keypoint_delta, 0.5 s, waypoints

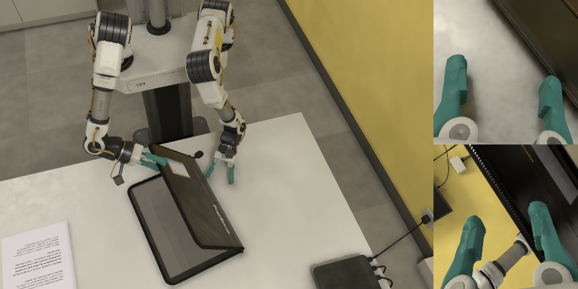R -164 1070 639, 88 45 -11, -43 89 18, 44. L 22 1289 715, -26 57 -78, -95 0 32, 72. Camera 2056, 1 83 55, 100 -1 0

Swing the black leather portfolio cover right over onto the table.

R507496503500502500498502499 L502500500499500501499500501
